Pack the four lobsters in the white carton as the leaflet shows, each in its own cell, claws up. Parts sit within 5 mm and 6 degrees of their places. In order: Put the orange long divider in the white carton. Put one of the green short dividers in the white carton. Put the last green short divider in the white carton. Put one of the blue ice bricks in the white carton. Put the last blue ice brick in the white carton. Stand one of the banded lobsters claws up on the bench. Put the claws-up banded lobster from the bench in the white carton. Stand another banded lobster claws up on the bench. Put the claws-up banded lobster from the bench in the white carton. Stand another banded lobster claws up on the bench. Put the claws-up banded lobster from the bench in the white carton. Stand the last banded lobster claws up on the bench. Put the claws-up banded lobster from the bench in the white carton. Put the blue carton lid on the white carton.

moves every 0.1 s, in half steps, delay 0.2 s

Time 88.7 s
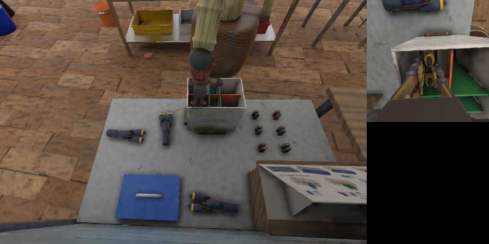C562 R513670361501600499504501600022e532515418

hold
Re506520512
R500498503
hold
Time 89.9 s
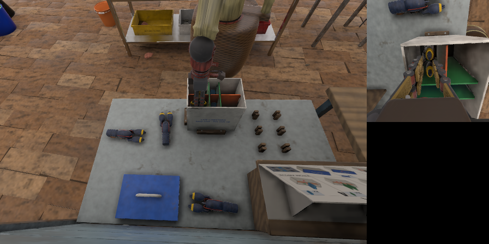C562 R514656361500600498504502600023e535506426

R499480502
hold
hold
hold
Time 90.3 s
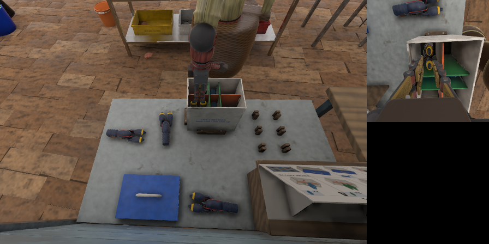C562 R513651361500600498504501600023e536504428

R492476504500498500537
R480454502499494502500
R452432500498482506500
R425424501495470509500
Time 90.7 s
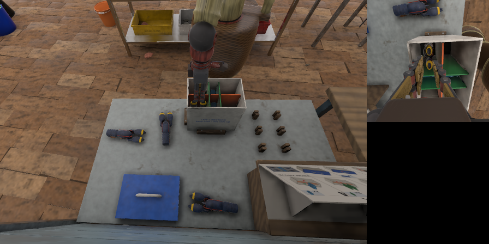C562 R512647361500600498502502600023e536502431

R399418498493460512500
R385422500492454514500
R377428496489450514500
R377438496487446516500
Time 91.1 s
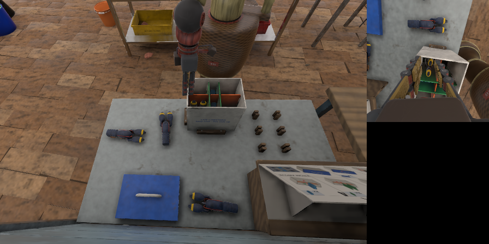C562 R494632361494600493477506597040e534496438

R386464498485444516500
R402494498483442515500
R423536500480442512500
R443570501478442511500
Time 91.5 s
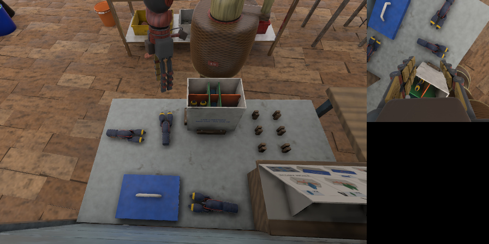C562 R474624360490598481446511583060e530494441

R468604502478446508500
R486626502481450505500
R499638502482452503500
R503640503480454502500
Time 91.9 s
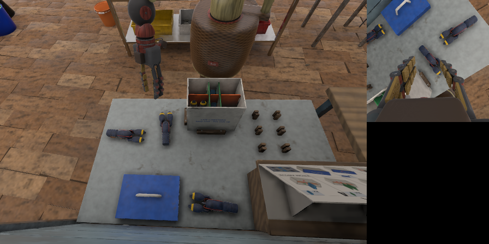C562 R463643359497593464415517550060e518507439

R505638504482456501500e436612474
R507636503483458499500
R506628499484460497500
R506620502484462497500
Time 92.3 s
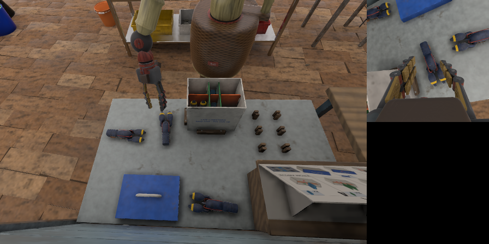C562 R463670359511588454404522519060e506529434

R507594503487470497500e445592479
R509564505491480498500e452558477
R504530501e471528482
R506512502497498500500
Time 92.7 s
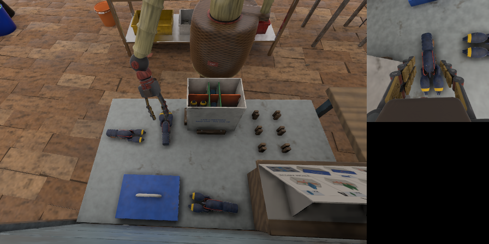C562 R463690359524584451403525496060e496547431

hold
hold
hold
hold
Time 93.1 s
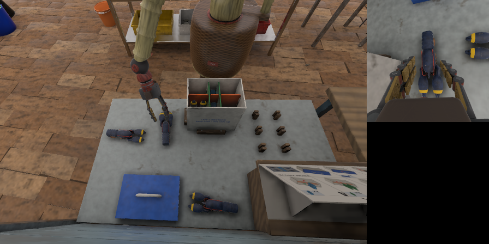C562 R464692359524583450403525494060e495549430

hold
R504496498
hold
hold
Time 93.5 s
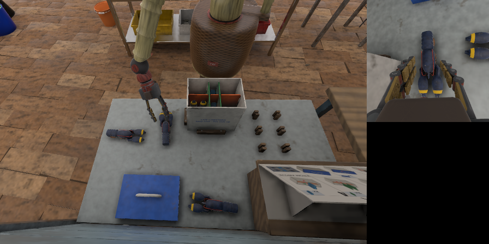C562 R463692359524583450403525494060e495549430

hold
R506510492
R509526482502498501500
R514546473
R513552467
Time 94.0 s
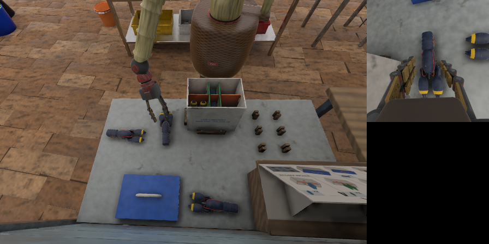C562 R464694357524583450403525494060e495551428

R519554469
R517544473
R512532482
R507520488
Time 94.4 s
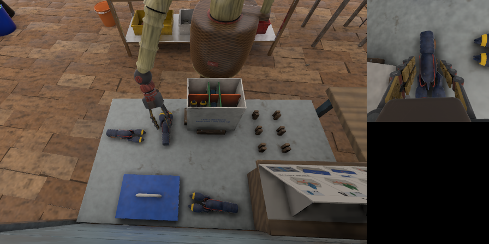C562 R466703352525584451403525494060e494559424

R505508494
hold
hold
R503496503
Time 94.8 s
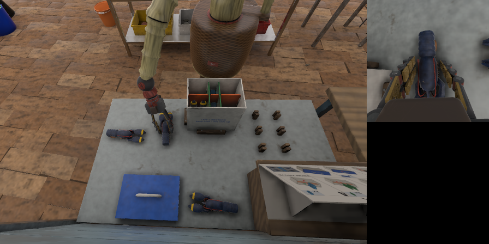C562 R468709348525584451403525494060e494564421

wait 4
R502494501
hold
hold
hold
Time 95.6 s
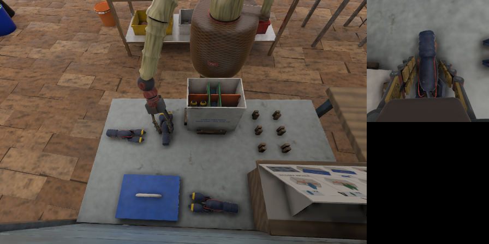C562 R468709348524584451403524494060e494564422

R502498501500500500476
hold
hold
hold
hold
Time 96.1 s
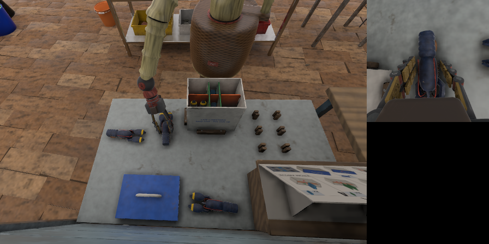C562 R468709348524584451403525494058e494564421

hold
hold
hold
R503492503
